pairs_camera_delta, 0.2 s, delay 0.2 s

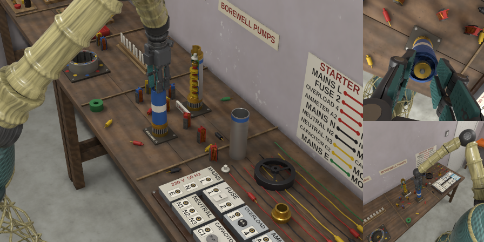R -78 -129 1905, 1 81 59, 64 45 -63, 35. Base. Camera 1248, -1 -80 -59

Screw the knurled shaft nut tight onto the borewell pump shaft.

position x=+1 y=+1 z=+0 rotation rx=+0.0 ry=+0.7 rz=+0.6 grip=-35 | base forward=+0 left=+0 turn_left=+0.0
